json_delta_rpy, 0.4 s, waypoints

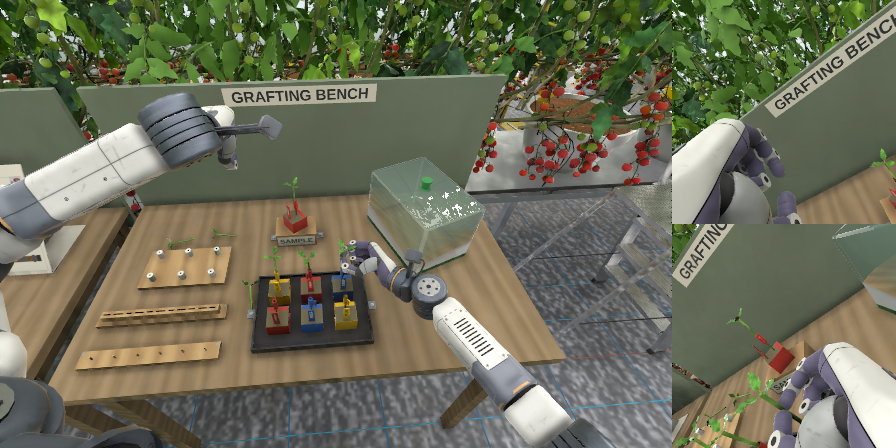R 569 168 143, -22 96 -19, 98 21 -8, 0, tips 17 37 106, 20 52 108, 7 43 68, -10 41 61, -21 40 55. L 549 373 398, 35 18 -92, -81 -43 -39, 6, tips 17 -32 106, 18 -62 107, 6 -44 74, -10 -40 66, -22 -39 59. Base. Head 19 45. Camera 127 26 719, 67 23 -71, 32 -95 0

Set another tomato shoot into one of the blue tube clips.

{"right": {"position": {"x": 0.0, "y": 0.0, "z": -4.4}, "thumb": {"thumb_x": 0.2, "thumb_y": 1.9, "thumb_z": -0.8}, "index": {"index_x": -0.1, "index_y": -1.9, "index_z": -1.0}, "middle": {"middle_x": 0.0, "middle_y": 0.0, "middle_z": -0.1}, "ring": {"ring_x": -0.2, "ring_y": 0.2, "ring_z": -0.2}, "little": {"little_x": 0.1, "little_y": -0.3, "little_z": 0.2}}, "left": {"thumb": {"thumb_x": 0.3, "thumb_y": 0.7, "thumb_z": 0.2}, "middle": {"middle_x": 0.0, "middle_y": -0.2, "middle_z": 0.1}, "ring": {"ring_x": -0.1, "ring_y": 0.1, "ring_z": 0.0}, "little": {"little_x": 0.3, "little_y": 0.2, "little_z": -0.2}}}
